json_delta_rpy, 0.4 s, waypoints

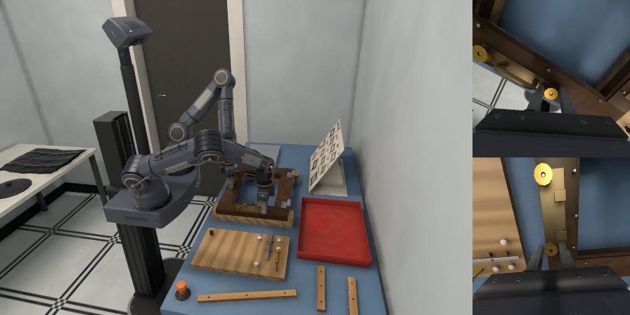R 519 -8 90, 0 0 -100, 0 100 0, 31. L 315 168 89, 0 1 -100, 46 -89 0, 31. Base. Camera 705 -1111 907, -24 86 -45, 97 24 -5

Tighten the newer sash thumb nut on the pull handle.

{"right": {"position": {"x": -0.1, "y": -0.5, "z": -0.5}, "rotation": {"roll": -0.3, "pitch": 0.0, "yaw": -29.2}, "grip": 0.15}, "left": {"position": {"x": -0.1, "y": -0.5, "z": 0.0}, "rotation": {"roll": -0.3, "pitch": -0.4, "yaw": 52.9}}, "base": {"forward": -0.1, "left": -0.2, "turn_left": 0.0}}
